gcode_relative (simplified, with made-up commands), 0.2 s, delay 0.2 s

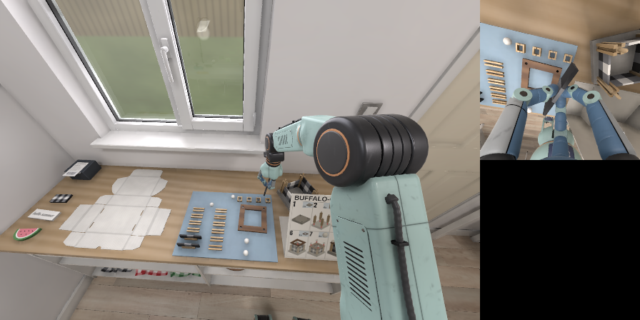R 529 112 188, 1 1 -100, -30 -95 -1, 0, tips 0 -11 145, 4 5 144, -5 5 144. Base. Camera 54 215 790, 73 5 -69, 6 -100 0

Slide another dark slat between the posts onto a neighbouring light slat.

G91 G1 X2.9 Y-30.0 Z1.1 A0.1 B0.0 C-8.3 S48.0
